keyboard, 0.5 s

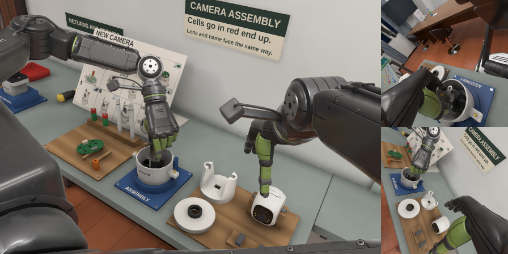R 151 369 433, 0 100 -1, -4 1 100, 96, tips 15 -12 123, 21 106 124, 4 106 125, -13 107 122, -28 104 102. L -57 516 641, 0 100 -2, -38 2 93, 12, tips 15 -28 124, 15 -65 125, 6 -45 63, -10 -42 56, -22 -42 51. Base. Camera 608, 4 55 83, 100 -7 0

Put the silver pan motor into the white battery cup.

L> d1 f11 x12
